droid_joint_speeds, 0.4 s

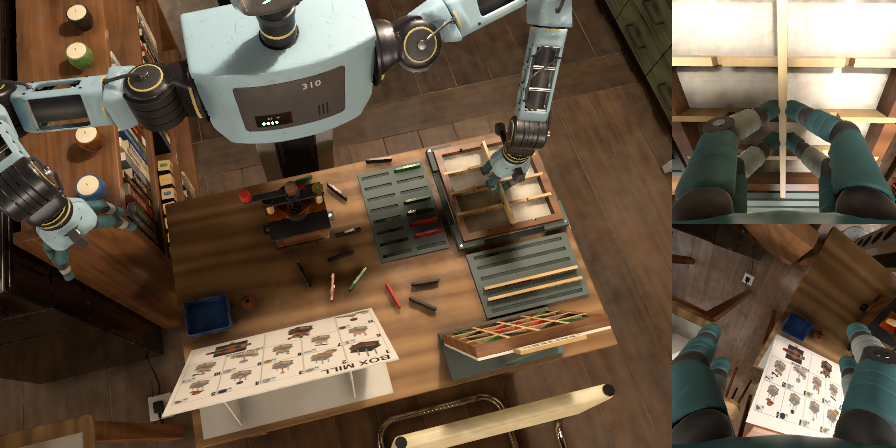R joints 97 102 -65 129 -70 115 91, 285 -393 353, 0 0 -100, -50 87 0, 112, tips 19 -66 131, 19 66 131, -19 66 131, -19 -66 131. L joints 47 113 -95 126 74 -44 -71, 217 457 37, 1 0 -100, 1 100 0, 0, tips 18 7 129, 19 -9 130, -19 -9 131, -19 7 131. Torso joints 749. Base. Camera 686 -37 1232, -35 6 -93, 23 97 -2

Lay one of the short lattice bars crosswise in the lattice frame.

[0.00, 0.00, 0.00, 0.00, 0.00, 0.00, 0.00, 0.00, 0.000, 0.000, 0.000, 0.000, 0.000, 0.000, 0.000, 0.000, 0.000, 0.000, 0.000, 0.000, -0.02, -0.04, -0.03, -0.02, -0.04, 0.04, 0.03, 1.00, 0.000, 0.000, 0.000, 0.000, 0.000, 0.000, 0.000, 0.000, 0.000, 0.000, 0.000, 0.000, 0.000, 0.000, 0.000, 0.000]
